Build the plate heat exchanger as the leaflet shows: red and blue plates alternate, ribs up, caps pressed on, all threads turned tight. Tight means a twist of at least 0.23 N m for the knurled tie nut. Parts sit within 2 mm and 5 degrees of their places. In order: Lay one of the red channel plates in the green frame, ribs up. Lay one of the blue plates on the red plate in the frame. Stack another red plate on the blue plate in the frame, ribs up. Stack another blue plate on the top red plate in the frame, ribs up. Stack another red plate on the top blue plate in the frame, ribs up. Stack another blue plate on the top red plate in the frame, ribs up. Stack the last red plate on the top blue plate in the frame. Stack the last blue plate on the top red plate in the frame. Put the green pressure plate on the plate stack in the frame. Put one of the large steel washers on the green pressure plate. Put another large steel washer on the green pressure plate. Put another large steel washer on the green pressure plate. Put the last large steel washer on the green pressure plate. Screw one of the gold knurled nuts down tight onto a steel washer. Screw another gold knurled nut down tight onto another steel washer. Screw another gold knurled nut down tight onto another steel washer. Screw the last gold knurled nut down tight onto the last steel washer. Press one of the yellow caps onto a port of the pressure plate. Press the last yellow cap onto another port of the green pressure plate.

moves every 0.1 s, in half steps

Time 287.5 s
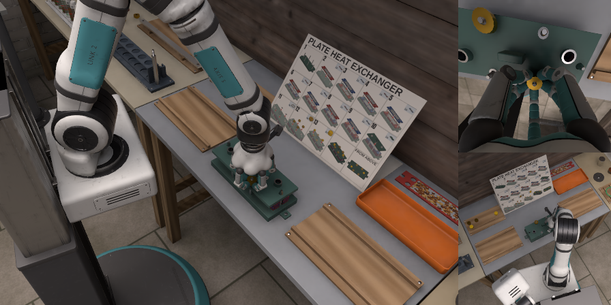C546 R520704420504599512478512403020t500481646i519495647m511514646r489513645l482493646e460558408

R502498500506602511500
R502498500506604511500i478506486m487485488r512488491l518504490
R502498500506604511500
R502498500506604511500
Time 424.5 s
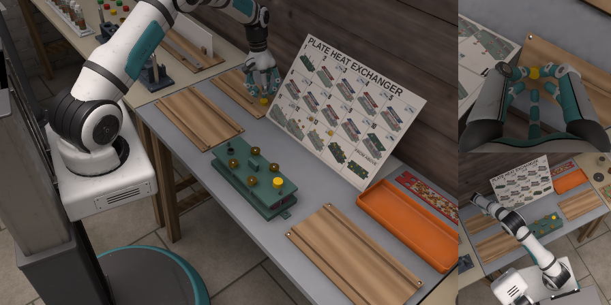C546 R534710527516597479488522597037t500474647i525492647m516522646r485522647l475492647e473596468

hold
hold
hold
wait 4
R501506494t500501500i498500500r501498500l501500500
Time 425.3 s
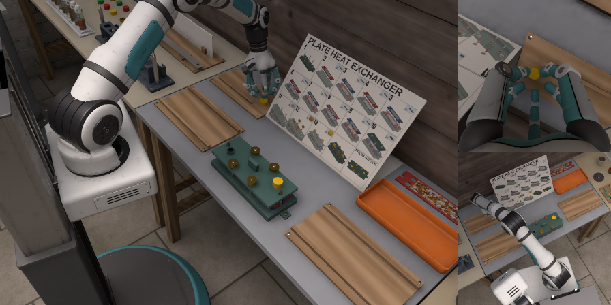C546 R534710527516597480488522597037t500474647i525492647m516522646r485522647l475492647e473596468

R503516492t500504498i494502497m497496498r504494497l506502498
R505524493t500501500i499500500m500499500r501498500l501500500
R505526493m499499500
R503522492
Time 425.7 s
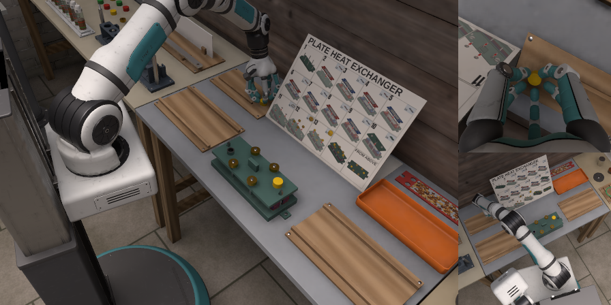C546 R535716525516597480488522597033t500475646i523493646m515520646r486519647l477492646e475598469

R501514494m500500501
R501506496
hold
Rt500501500i498500500m499499500r501498500l501501500
Rt500505500i495501500m498497500r503496500l504502500
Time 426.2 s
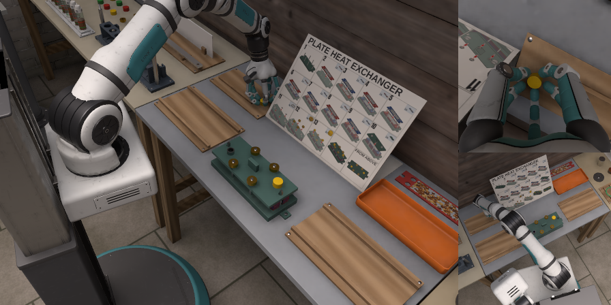C546 R535717525516597480488522597032t500475646i523492647m514519646r486519647l476492646e475599469

Ri495502500m497497500r503495500
Rt500505500i495502500m498497501r503495500l505501500
Rt500505500i495502499m497497500r504495499l505501500
Rt500499500i499500499m499498500r501499499l505501500
Rt500503498i495502497m498497498r504495497l504501498
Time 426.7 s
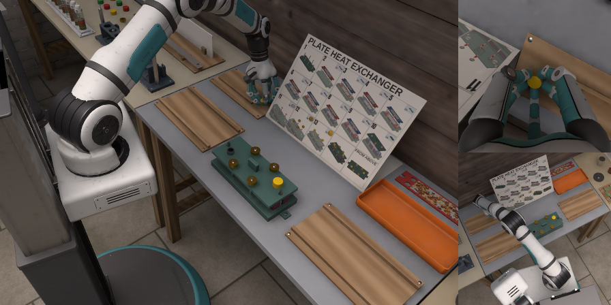C546 R535717525516597480488522597025t500479647i519494647m512516647r488516648l481494648e475599469

Rt500507496i490504495m494492495r507490494l509503495
Rt500512494i484505491m491488491r510486491l514505491
Ri484505491m491488492
hold
